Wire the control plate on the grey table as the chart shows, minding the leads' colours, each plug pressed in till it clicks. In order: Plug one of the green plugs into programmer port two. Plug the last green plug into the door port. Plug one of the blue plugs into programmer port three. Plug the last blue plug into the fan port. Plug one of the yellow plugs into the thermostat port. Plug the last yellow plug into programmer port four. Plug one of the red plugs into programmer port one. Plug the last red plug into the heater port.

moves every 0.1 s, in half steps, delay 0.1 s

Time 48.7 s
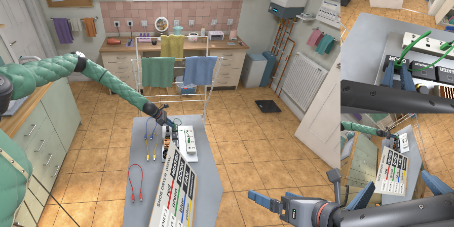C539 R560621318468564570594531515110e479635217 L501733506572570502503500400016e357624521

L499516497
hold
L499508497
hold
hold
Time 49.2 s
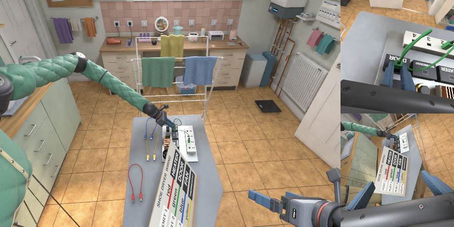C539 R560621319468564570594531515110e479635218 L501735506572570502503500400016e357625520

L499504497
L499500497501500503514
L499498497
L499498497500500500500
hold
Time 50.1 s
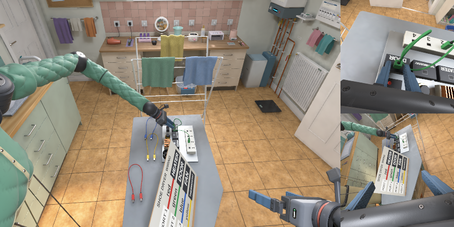C539 R560621319468564570594531515110e479635217 L500733506571570502503500400030e356623521

L455450495500500523500e495458509
L458448497500500534500e502468505
L462448494499500547500e516474502
L464430495498502551500e525470501
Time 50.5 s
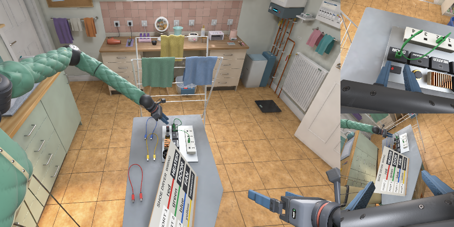C539 R560621318468564570594531514110e479635217 L491724506560580503504501400030e350614523

L464414493496502544500
L464402495499500530500
L464390495500500517500
L463392496
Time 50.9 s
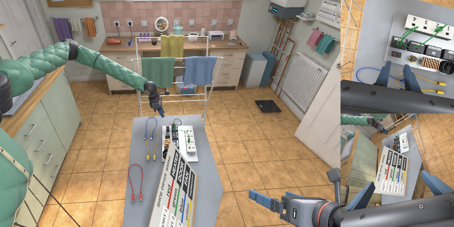C539 R561621319468564570594531515110e479635217 L483707505533594502504500400030e348606525

L469404497
L480430497
L491468496
L499490497
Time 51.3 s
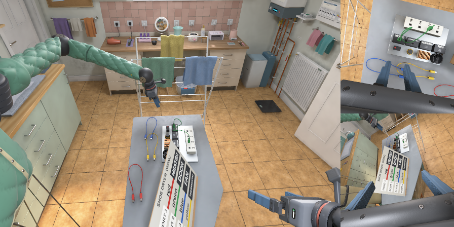C539 R560621318468564570594531514110e479635217 L477688505531595501504500400030e339601525

hold
hold
L491500501500492504500
L484506502499480513500
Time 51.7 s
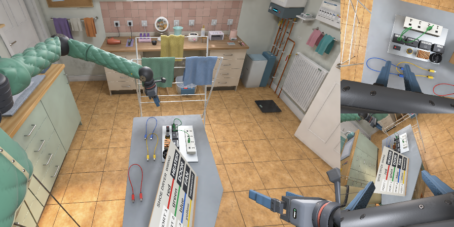C539 R561621319468564570594531515110e479635217 L477687505530595501504500400030e338601525

L481512504496468522500
L484518502494460528500
L484526502493456529500e569512494
L483530500490454531500
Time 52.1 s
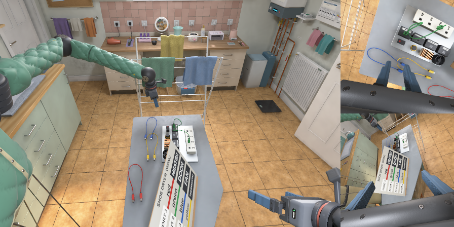C539 R560621318468564570594531515110e479635217 L474690506516599503525499403030e343602525

L481530499487454529500
L480534497484454530496
L481534495481454527500
L484536492480454524500
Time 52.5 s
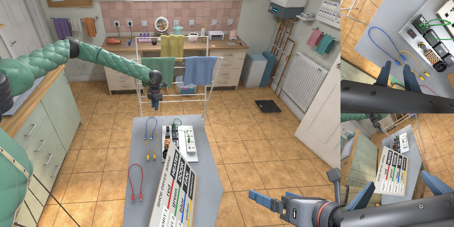C539 R560621319468564570594531515110e479635217 L470698507493600495557500418030e352605524

L484540492478454524500
L487540489475454520500
L490542488474456518500
L491542486470454516500e531528491
